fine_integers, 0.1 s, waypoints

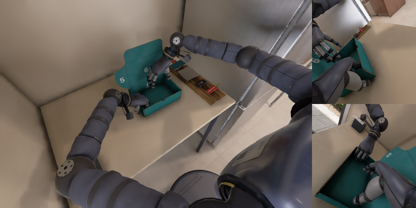R 618 -84 903, 2 -3 -100, 6 100 -2, 86, tips 15 -4 125, 21 98 126, 4 97 125, -13 97 122, -27 97 106. L 566 74 823, 6 -8 -100, 3 100 -7, 12, tips 17 -32 126, 21 -57 125, 4 -61 121, -16 -60 117, -27 -57 109. Base. Camera 147 273 1474, 50 -35 -79, -59 -81 -2
61840,-8399,90274,912,31213,-394,8592,1506,-362,12484,2093,9758,12552,394,9704,12510,-1282,9744,12168,-2744,9680,10620,56643,7389,82275,495,30763,-1154,1188,1652,-3229,12590,2095,-5746,12537,441,-6088,12074,-1555,-6015,11690,-2750,-5733,10927,0,0,0

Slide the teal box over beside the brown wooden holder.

61777,-8352,90341,736,31190,-431,8475,1454,-206,12479,2123,9717,12545,354,9711,12524,-1273,9701,12166,-2781,9876,10468,56660,7397,82271,488,30758,-1161,1048,1706,-3392,12497,2092,-5726,12531,440,-6109,12095,-1520,-6189,11713,-2699,-5781,10901,5686,-6,-16
